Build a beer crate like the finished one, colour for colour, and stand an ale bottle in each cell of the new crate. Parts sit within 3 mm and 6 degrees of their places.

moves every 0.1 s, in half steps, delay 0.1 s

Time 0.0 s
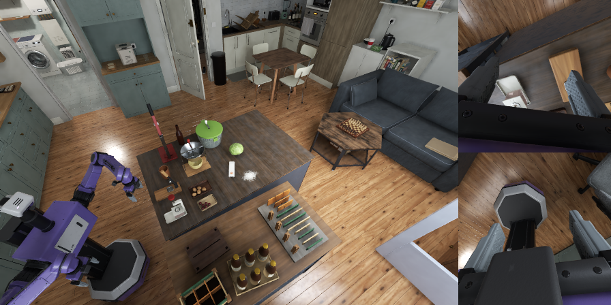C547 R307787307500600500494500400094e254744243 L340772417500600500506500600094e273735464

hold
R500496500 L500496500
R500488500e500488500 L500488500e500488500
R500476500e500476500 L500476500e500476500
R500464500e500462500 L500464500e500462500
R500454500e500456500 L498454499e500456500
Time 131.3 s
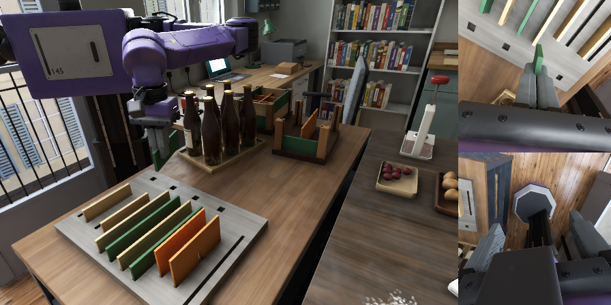C529 R332511388500600500402500522094e269476439 L461574387499600500402499521006e508519455

L620490540502472499500e525500585
L618490541502472499500e520500584
L593494535502476499500
L553496522
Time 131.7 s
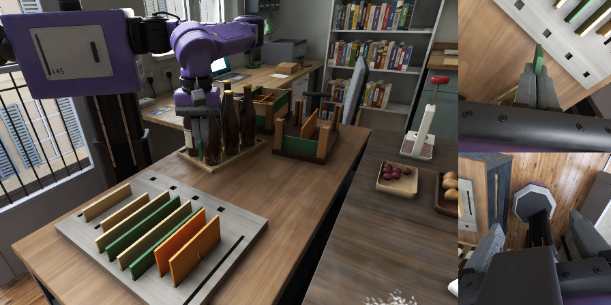C529 R332511388500600500402500522094e269476439 L483572395499600500400499502006e513519471

hold
hold
hold
hold
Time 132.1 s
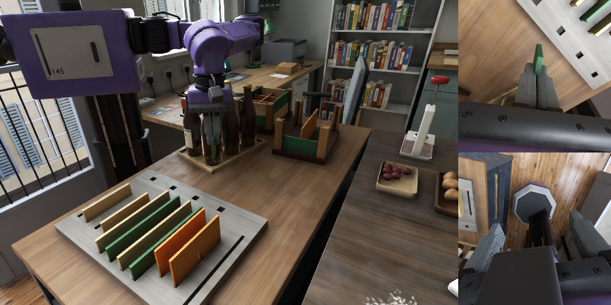C529 R332511388500600500402500522094e269476439 L487572396499600501400499499006e514518476

hold
L542496519500490500500
L583492537500478500500
L609490553500472500500
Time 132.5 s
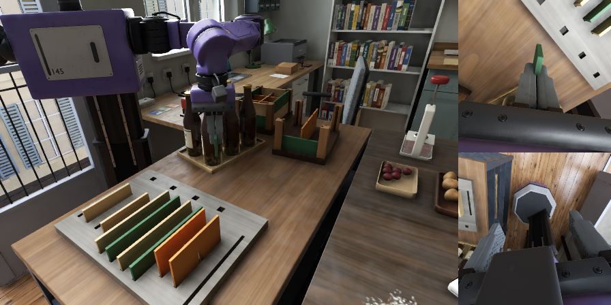C529 R332511388500600500402500522094e269476439 L491572398499600501400499495006e514518477

L613490560500472500500
L611490564500472500500
L606490564500470500500
L603492566502470499500
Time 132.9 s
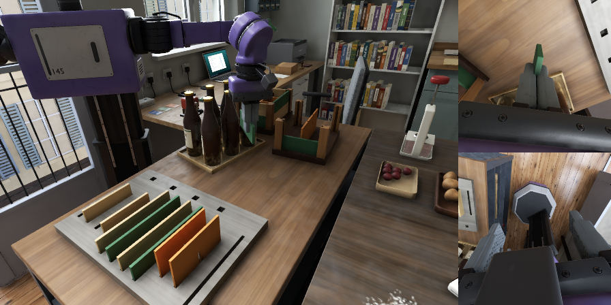C529 R332510388500600500402500522094e269476439 L512570409499600500403499477006e514518491

L602490569501472497500e488496558
L601490575501472497500e489494556
L598490578499472498500e487494552
Re501500502 L595492581500472500500e486498546
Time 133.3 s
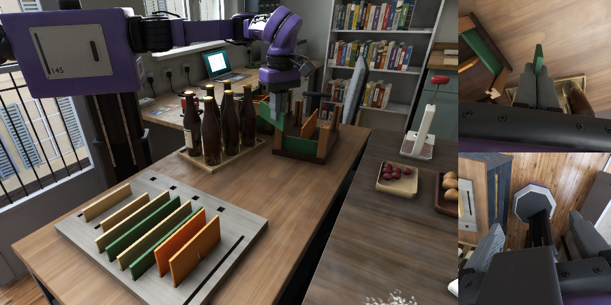C529 R332511388500600500402500522094e268476439 L532568423499600500409499459006e512518503

L593490582500472500500
L591490585502472499500
L589490589502470499500
L585490591502470499500
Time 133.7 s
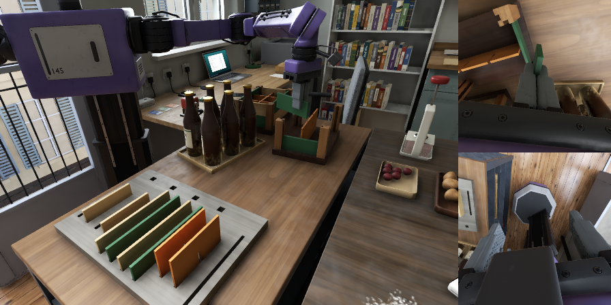C529 R332511388500600500402500522094e269476439 L549566438499600500418499443006e510517511

L583490592502472499500
L580490594501472497500
L578490595501472497500
L576490599499472498500
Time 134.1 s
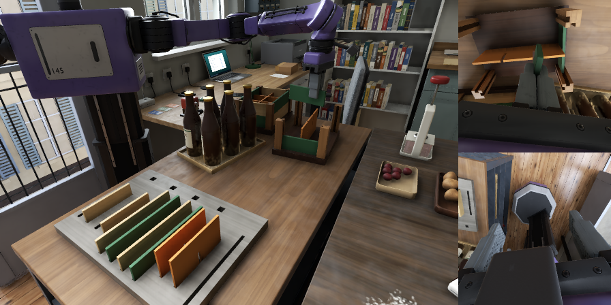C529 R332511388500600500402500522094e269476439 L565564456499600500430500428006e508518516

L574492600500472500500
L569502599502472499500
L562512591502474499500
L545528567502482499500
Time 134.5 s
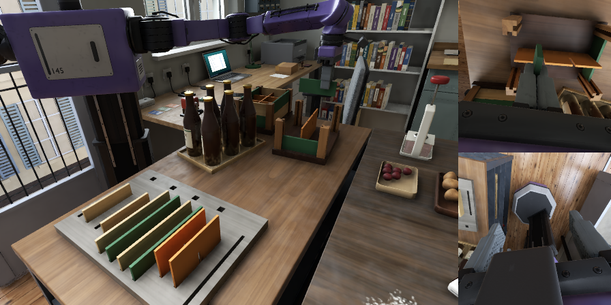C529 R332511388500600500402500522094e269476439 L578564475499600500445499417006e507518517

L526538540502488499500
L509534515
L503522505
L500510500
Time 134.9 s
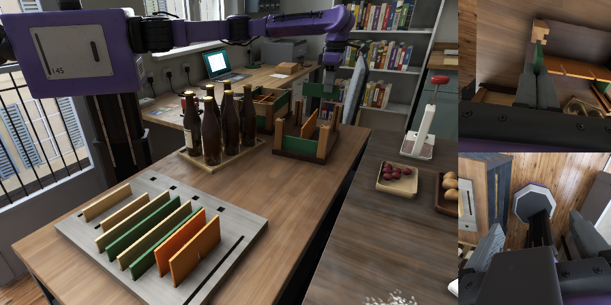C529 R332511388500600500402500522094e269476439 L583570482500600500451500413006e507519517

hold
hold
hold
L497508499499500498500
L496514498
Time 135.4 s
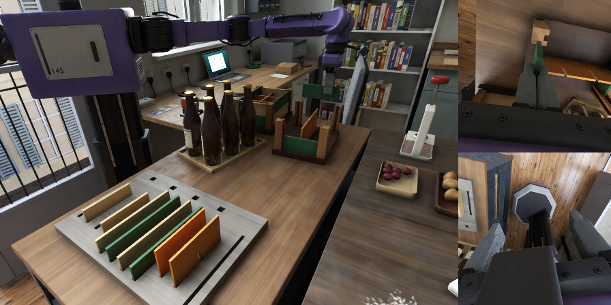C529 R332511388500600500402500522094e269476439 L583571482500600500451500413006e507519517

L497518499
L498516501
L500518500
L500522500
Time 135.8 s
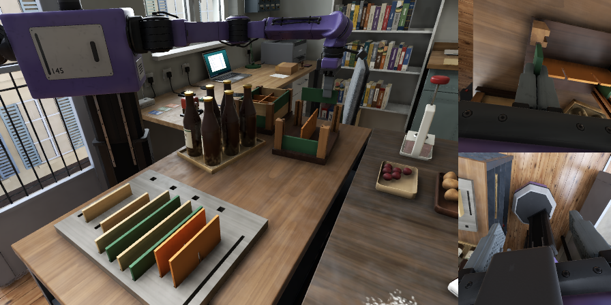C529 R332511388500600500402500522094e269475439 L583574482500600500451500413006e507520518

L500516500
hold
hold
hold
L499514498
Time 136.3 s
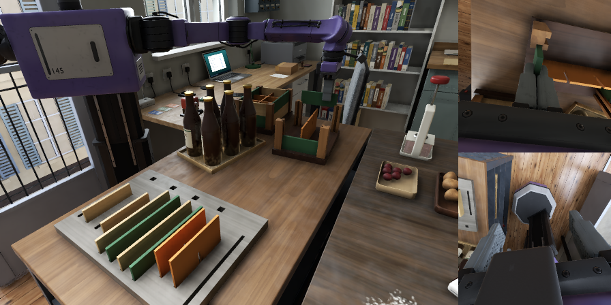C529 R332511388500600500402500522094e269476439 L583577482500600500451500413006e507520518

L499532498
L500550500
L500562500
L500568500
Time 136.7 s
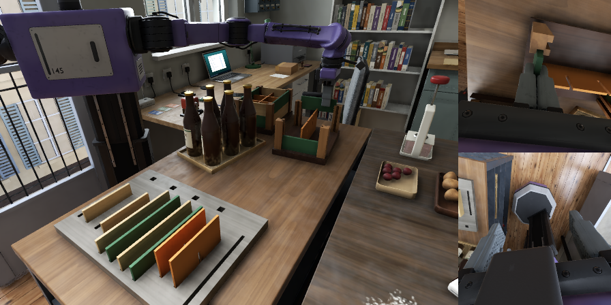C529 R332511388500600500402500522094e269476439 L583583482500600500451500413006e507521518

L500568500
L500562500
L500552500
L500536500
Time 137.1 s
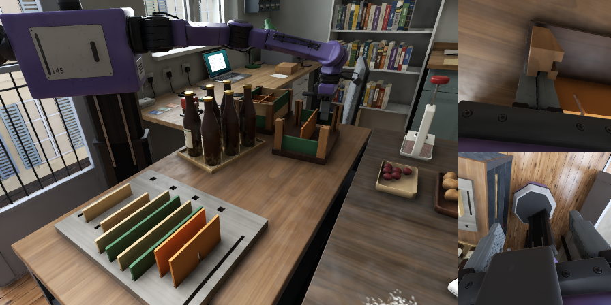C529 R332511388500600500402500522094e269476439 L583596482500600500451500413006e508523516

L500520500498500501511
L498508501
hold
hold
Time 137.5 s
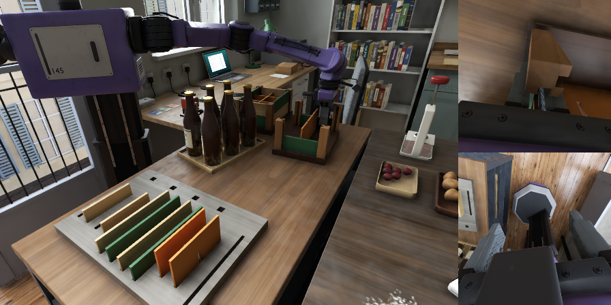C529 R332511388500600500402500522094e269476439 L583600482500600499451499413017e508524514

hold
hold
L500478500
L500452500
L500416500
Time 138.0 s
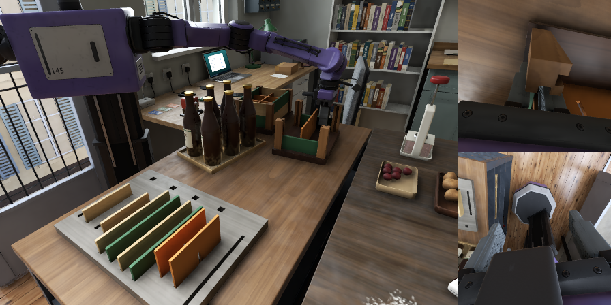C529 R332511388500600500402500522094e269476439 L583599482500600499451499413017e508524515

L497392499
L485380490500504500500
L469386476502510499507
L443416455500520500500
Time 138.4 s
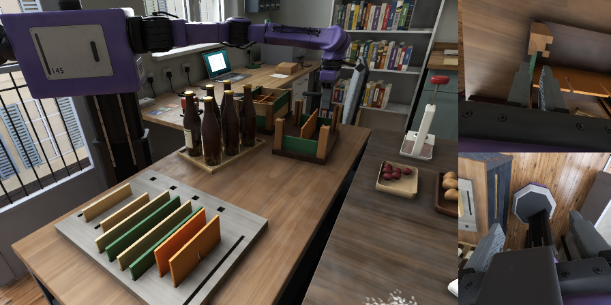C529 R332511388500600500402500522094e269475439 L582581481500600499450499413017e506521518

L420450436500526500500
L403484423501530502500
L398504419501532502500
L395516418501534502500
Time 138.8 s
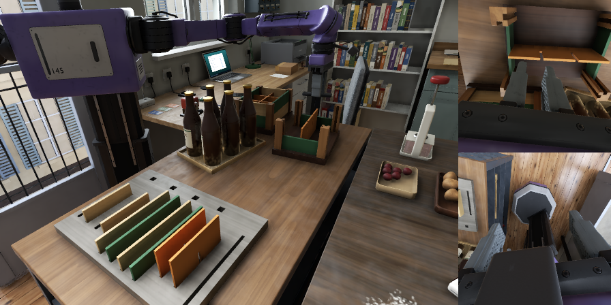C529 R332511388500600500402500522094e269475439 L569569471501600499438500421024e503518524

L396520420499534503500
L396520420499532503500
L398520419499532503500
L397520417499532503500
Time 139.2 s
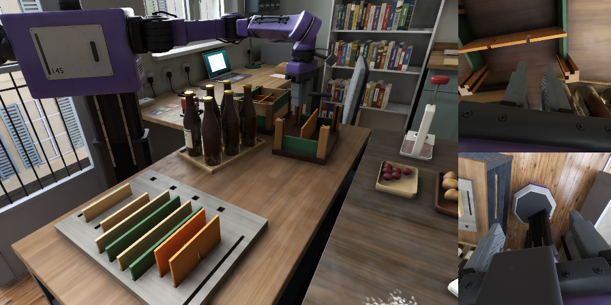C529 R332511388500600500402500522094e269475439 L550572456501600500423501436024e502518526

L395520418499532503500
L395520418499534503500
L398518419500534500500
L398518419500532500500
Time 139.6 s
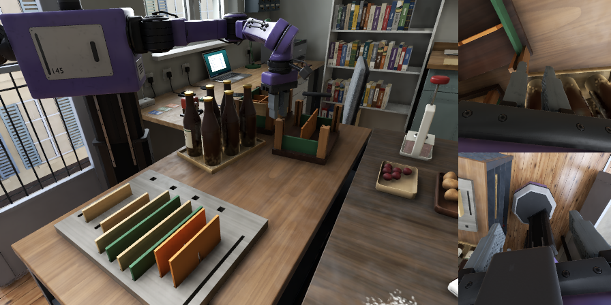C529 R332511388500600500402500522094e269475439 L531576441500600500411500454024e505518521

L398518419498532501500
L399518421498532501500
L399518421498532501500
L399518421500532500500
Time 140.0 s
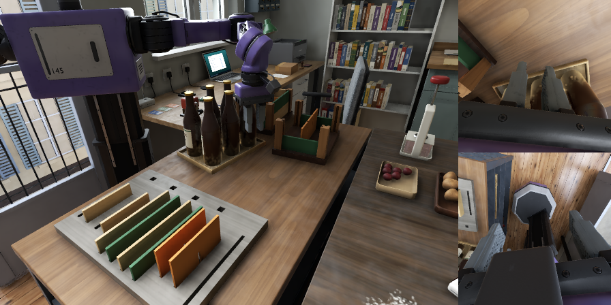C529 R332511388500600500402500522094e269475439 L512579426501600500403500474024e510518510

L399518421500532500500
L399518421501532502500
L399518421499532503500
L399518421498532501500
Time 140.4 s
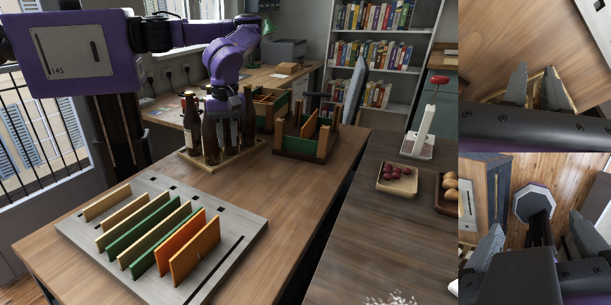C529 R332511388500600500402500522094e269475439 L493583411500600500400500495024e514519491

L399518421498532501500
L400518423500532500500
L400516420498532501500e469510383
L400516420498532501500e462512385
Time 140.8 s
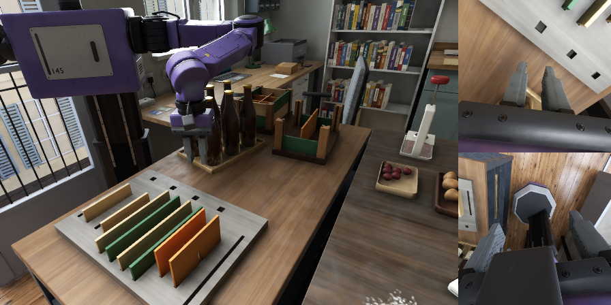C529 R332511388500600500402500522094e269475439 L474586396500600501401500516024e513519469

L400518420498532501500e450516390
L400518420497532499500e443516394
L399518421498532501500e435516399
L400520423498532501500e425520403
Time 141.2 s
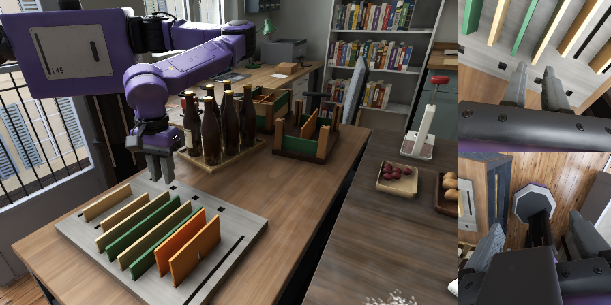C529 R332510388500600500402500522094e269475439 L455589381500600501407500536024e504521448

L404514422498530501500e422514414
L421514435498526501500e428516431
L442510453498520501500
L468506475
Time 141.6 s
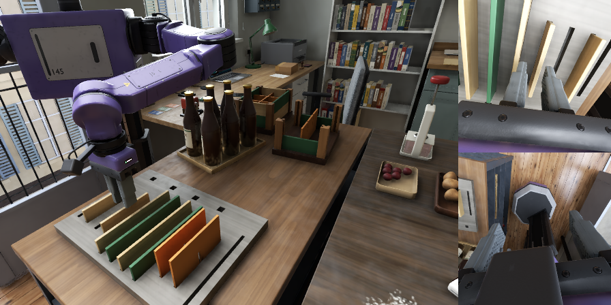C529 R332511388500600500402500522094e269476439 L437593367500600501416500554024e490525431

hold
L501500497
hold
hold
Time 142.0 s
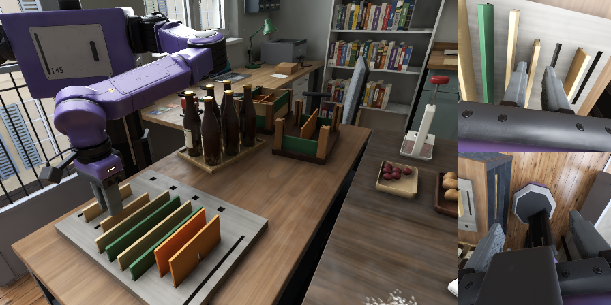C529 R332511388500600500402500522094e269475439 L433594364500600500418500557024e486525428

L502518499
L502536499
L503546501
L503542501
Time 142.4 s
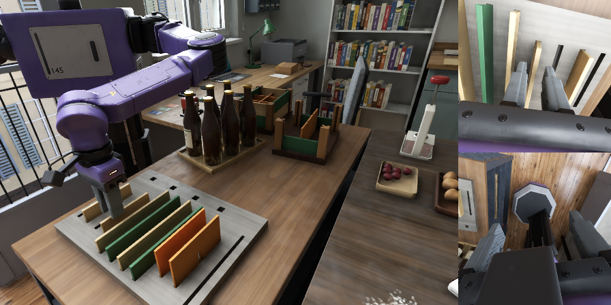C529 R332511388500600500402500522094e269475439 L433597364500600500418500557024e485527428

L503530501
L500516500
L500504500
hold
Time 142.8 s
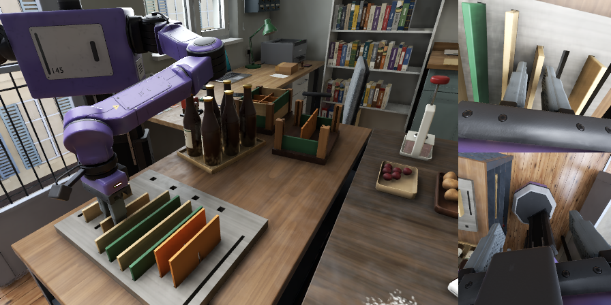C529 R332511388500600500402500522094e269475439 L433603364500600500418500557024e485529428

L500500500499500498476
hold
hold
hold
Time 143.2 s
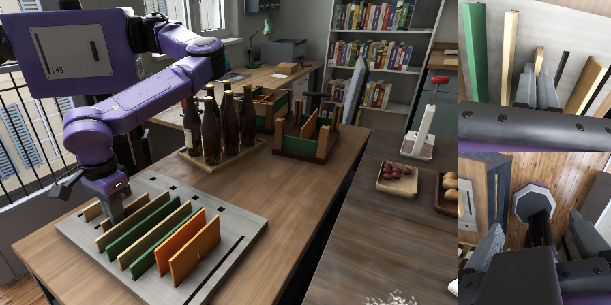C529 R332511388500600500402500522094e269475439 L433603364500600500418500557006e484529428

L500496500
L500478500e507494503
L500452500e509484504
L503418501e511466503
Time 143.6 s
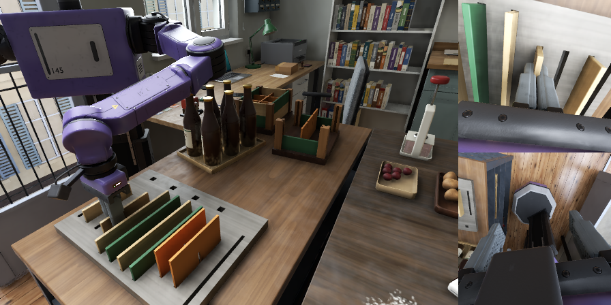C529 R332511388500600500402500522094e269476439 L433602364500600500418500557006e485529428

L508396505500498500500e516452507
L527392519503490501500e532448523
L555406533503480501500e550456540
L583438548503468501500
